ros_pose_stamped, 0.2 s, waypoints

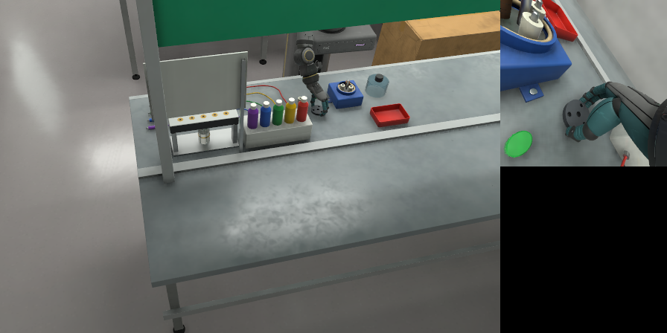R 511 -175 12, 0 0 -100, 92 39 0, 48, tips 13 9 104, 20 70 106, 5 69 105. Base. Camera 1865 -761 1249, -66 16 -74, 19 98 3
pose: {position: {x: 0.5113, y: -0.1753, z: 0.0122}, orientation: {x: 0.551, y: 0.834, z: 0.000, w: 0.002}}
gripper: {position: 0.0475}
thumb: {thumb_x: 0.0128, thumb_y: 0.0092, thumb_z: 0.1044}
index: {index_x: 0.0197, index_y: 0.0699, index_z: 0.1057}
middle: {middle_x: 0.0051, middle_y: 0.0688, middle_z: 0.1053}
base: {forward: 0.0000, left: 0.0000, turn_left: 0.000}

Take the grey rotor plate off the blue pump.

pose: {position: {x: 0.5111, y: -0.1753, z: 0.0120}, orientation: {x: 0.557, y: 0.831, z: 0.000, w: 0.002}}
gripper: {position: 0.0330}
thumb: {thumb_x: 0.0133, thumb_y: 0.0127, thumb_z: 0.1044}
index: {index_x: 0.0197, index_y: 0.0684, index_z: 0.1062}
middle: {middle_x: 0.0051, middle_y: 0.0668, middle_z: 0.1053}
base: {forward: 0.0000, left: 0.0001, turn_left: 0.000}
